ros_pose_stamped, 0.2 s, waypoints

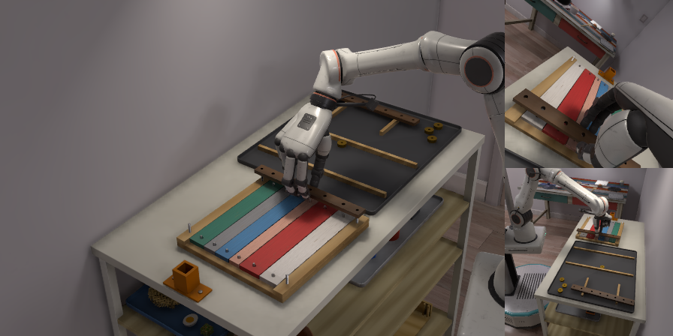R 591 -85 72, 1 2 -100, 33 94 2, 25, tips 22 44 176, 33 91 177, 9 91 177, -15 61 80, -31 60 73. Base. Camera 121 1349 1132, 33 -77 -55, -93 -37 -4
pose: {position: {x: 0.5915, y: -0.0848, z: 0.0718}, orientation: {x: 0.166, y: 0.986, z: 0.011, w: 0.003}}
gripper: {position: 0.0253}
thumb: {thumb_x: 0.0217, thumb_y: 0.0442, thumb_z: 0.1758}
index: {index_x: 0.0333, index_y: 0.0907, index_z: 0.1772}
middle: {middle_x: 0.0090, middle_y: 0.0909, middle_z: 0.1772}
ring: {ring_x: -0.0147, ring_y: 0.0611, ring_z: 0.0795}
little: {little_x: -0.0312, little_y: 0.0595, little_z: 0.0725}
base: {forward: 0.0000, left: 0.0000, turn_left: 0.000}

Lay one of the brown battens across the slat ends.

pose: {position: {x: 0.5915, y: -0.0848, z: 0.0659}, orientation: {x: 0.166, y: 0.986, z: 0.011, w: 0.003}}
gripper: {position: 0.0105}
thumb: {thumb_x: 0.0225, thumb_y: 0.0559, thumb_z: 0.1726}
index: {index_x: 0.0326, index_y: 0.0850, index_z: 0.1756}
middle: {middle_x: 0.0081, middle_y: 0.0858, middle_z: 0.1754}
ring: {ring_x: -0.0150, ring_y: 0.0616, ring_z: 0.0791}
little: {little_x: -0.0306, little_y: 0.0594, little_z: 0.0725}
